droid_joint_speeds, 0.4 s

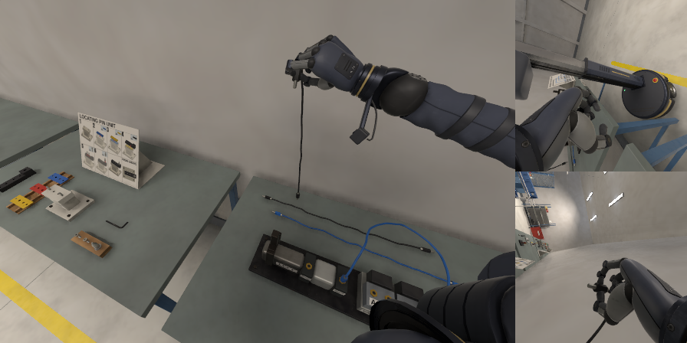R joints 97 82 -85 119 11 6 47, 555 -229 597, 89 33 -32, -1 71 71, 2, tips 17 34 106, 25 57 108, 7 45 62, -10 43 56, -22 42 51. L joints 2 99 -52 109 -47 62 6, 226 394 150, 24 -38 -89, 85 52 0, 16, tips 17 -25 106, 17 -69 108, 6 -44 74, -10 -40 66, -22 -39 59. Torso joints 882. Base. Camera 128 -22 745, 68 -19 -71, -27 -96 0

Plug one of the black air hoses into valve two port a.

[-0.02, -0.02, 0.02, -0.01, 0.01, -0.01, -0.01, 1.00, 0.003, 0.007, -0.003, 0.000, 0.000, 0.000, 0.000, 0.000, 0.000, 0.000, 0.000, 0.000, 0.000, 0.000, 0.000, 0.00, 0.00, 0.00, 0.00, 0.00, 0.00, 0.01, 0.83, 0.000, 0.000, 0.000, 0.000, 0.000, 0.000, 0.000, 0.000, 0.000, 0.000, 0.000, 0.000, 0.000, 0.000, 0.000, 0.000, 0.000, 0.000, -0.003]
